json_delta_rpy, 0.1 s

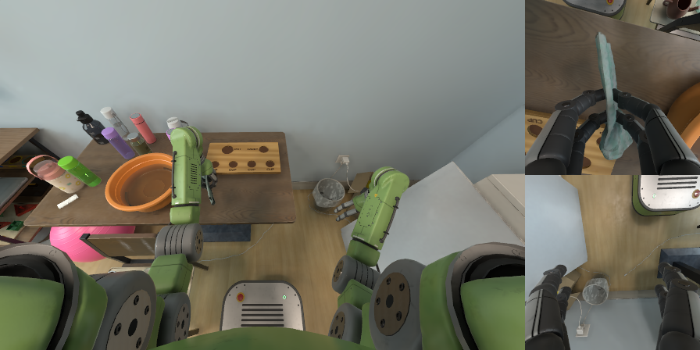R 413 -392 787, 0 0 -100, 1 100 0, 126, tips 18 -74 147, 18 74 147, -18 74 147, -18 -74 147. L 530 238 853, 1 0 -100, -21 98 -1, 0, tips 18 2 146, 18 -13 146, -18 -8 147, -18 6 147. Base. Head 0 53. Camera 107 0 1483, 60 0 -80, 0 -100 0

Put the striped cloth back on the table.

{"left": {"position": {"x": -7.6, "y": 9.8, "z": -6.2}, "rotation": {"roll": -0.2, "pitch": -0.2, "yaw": 0.8}}}
